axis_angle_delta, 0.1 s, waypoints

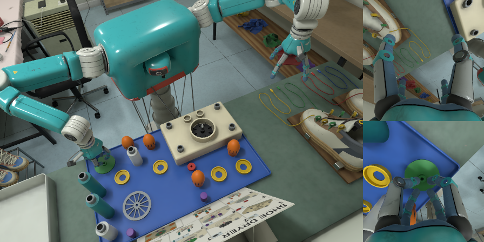R 294 -425 849, 0 0 -100, -92 38 0, 24, tips 0 -18 123, 19 0 123, 0 19 123, -19 0 123. L 521 298 1085, 0 0 -100, 0 -100 0, 126, tips 0 73 123, 73 0 123, 0 -73 123, -73 0 123. Base. Camera 867 -316 1631, -54 27 -80, 54 84 -9

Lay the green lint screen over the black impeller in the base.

right position: 0.0 0.0 0.0; rotation: 0.99 -0.07 0.13 0.4; gripper: 2.3; thumb: 0.0 0.0 0.0; index: -0.1 0.0 0.0; middle: 0.0 0.0 0.0; ring: 0.0 0.0 0.0
left position: 0.0 0.0 -0.1; rotation: 0.70 -0.71 0.12 0.2
